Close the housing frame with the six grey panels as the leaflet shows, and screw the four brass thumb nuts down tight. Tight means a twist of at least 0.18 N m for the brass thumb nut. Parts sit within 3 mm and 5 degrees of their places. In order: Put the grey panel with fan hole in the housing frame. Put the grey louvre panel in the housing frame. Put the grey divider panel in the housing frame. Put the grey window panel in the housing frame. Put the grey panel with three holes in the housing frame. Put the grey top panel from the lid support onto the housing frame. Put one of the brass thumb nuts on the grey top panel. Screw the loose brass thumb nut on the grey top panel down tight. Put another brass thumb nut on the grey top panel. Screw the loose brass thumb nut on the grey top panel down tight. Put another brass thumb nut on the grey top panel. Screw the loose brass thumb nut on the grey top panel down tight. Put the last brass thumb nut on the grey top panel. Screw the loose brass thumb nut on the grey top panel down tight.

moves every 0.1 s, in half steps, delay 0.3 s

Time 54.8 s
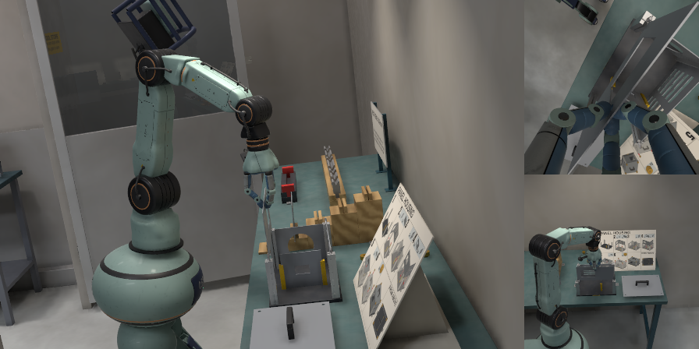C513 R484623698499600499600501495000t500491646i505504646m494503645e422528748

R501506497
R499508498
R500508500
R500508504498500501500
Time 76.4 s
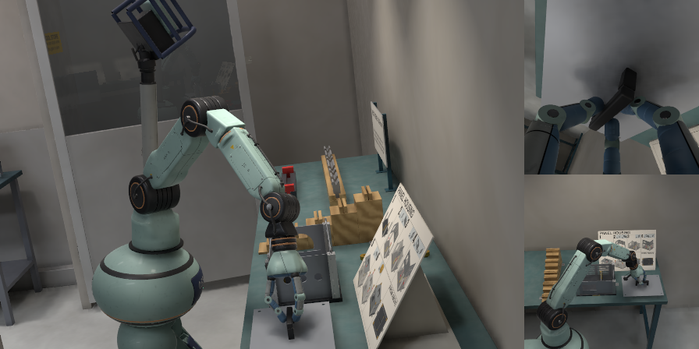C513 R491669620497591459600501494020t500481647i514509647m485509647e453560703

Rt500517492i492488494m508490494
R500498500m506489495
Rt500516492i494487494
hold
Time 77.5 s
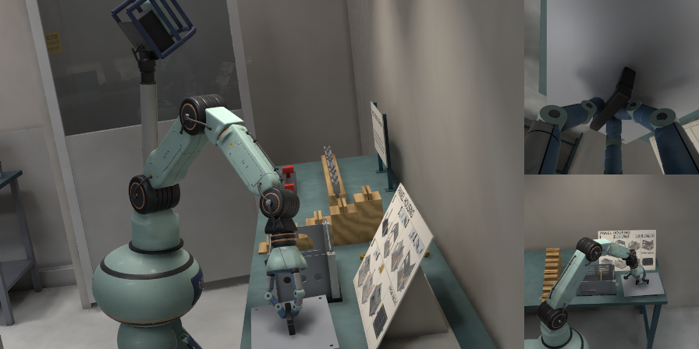C513 R491663620497591459600501494009t500482647i507507644m494507643e451557705

R501414516m508491493
R504420533
R508434554
R513454572m507490494
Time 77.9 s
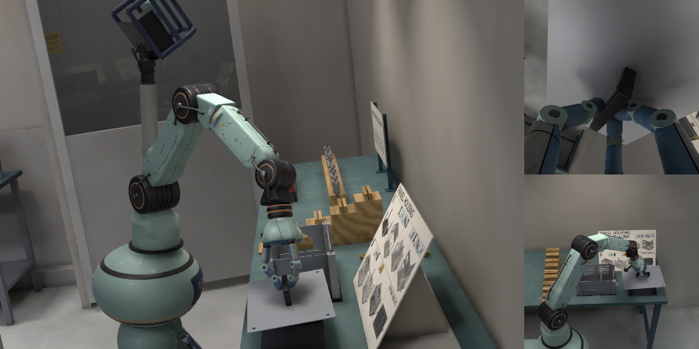C513 R491646620497591459600500494008t500483647i507507643m494507643e448551709

R515474583501502502500
R514488586
R514496589
R515498590501500502500m509491493
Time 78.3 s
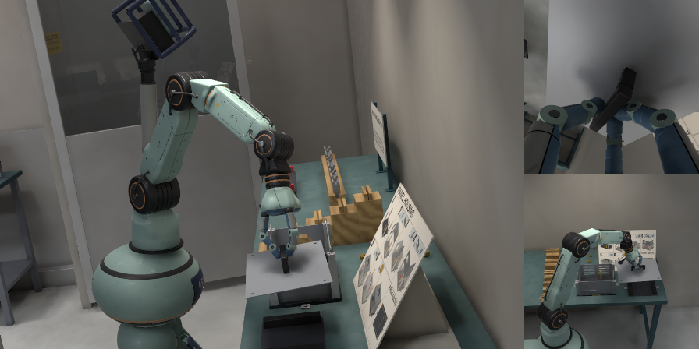C513 R492632631497591459600500494008t500483647i506507643m494507643e444543720

R515498590
R516496589502502503500
R516496589
R514498589
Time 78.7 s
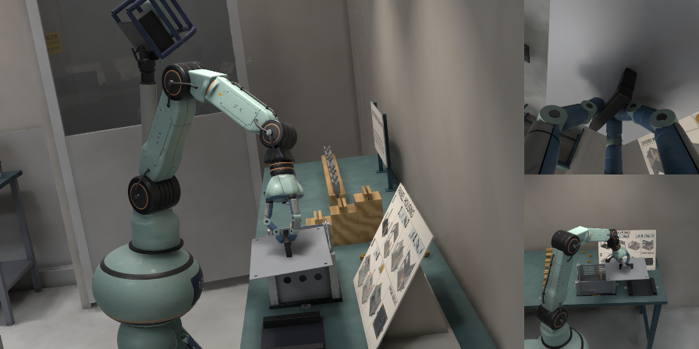C513 R496631651496591459600501493008t500483647i506507643m494507643e441538730

R514498589501500502500
R515496587
R515498590
R513500584501502502500
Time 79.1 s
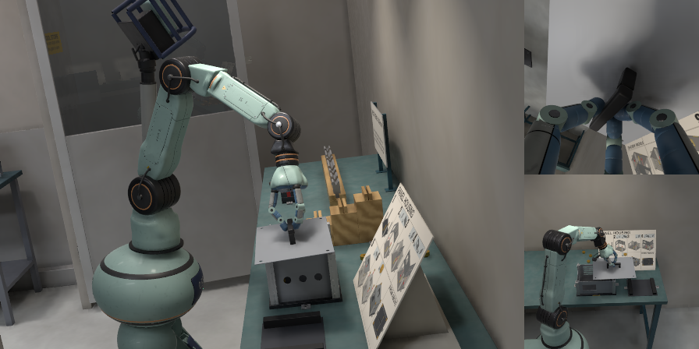C513 R499631670494591459600503492008t500483647i506507643m494507643e439535739

R512508571
R509516556
R505520535
R502518515
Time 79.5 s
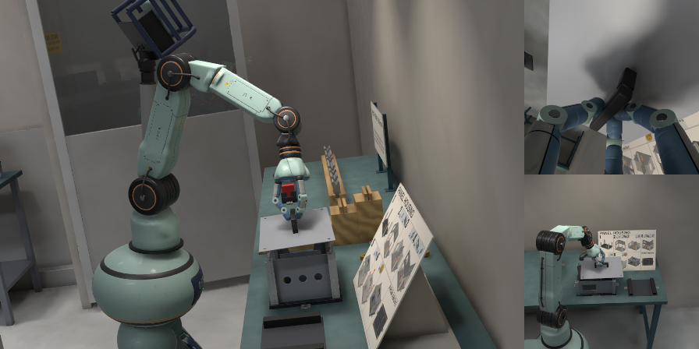C513 R502631689493591459600504492008t500483647i506507643m494507643e437533745

R500512504
hold
R500498500
hold
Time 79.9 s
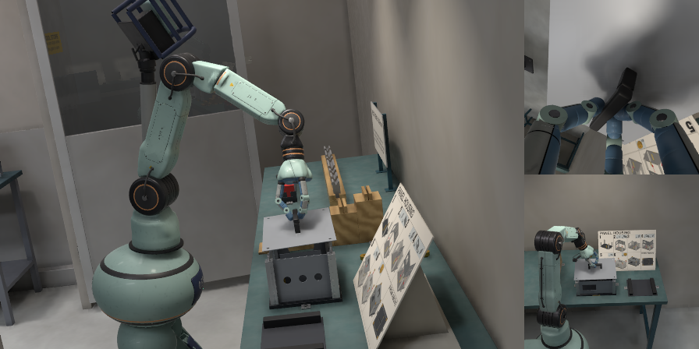C513 R504635698493591459600504491008t500483647i506507643m494507643e438533747

hold
R502502499500502504500
R503508498500504507500
R503510498499502506500
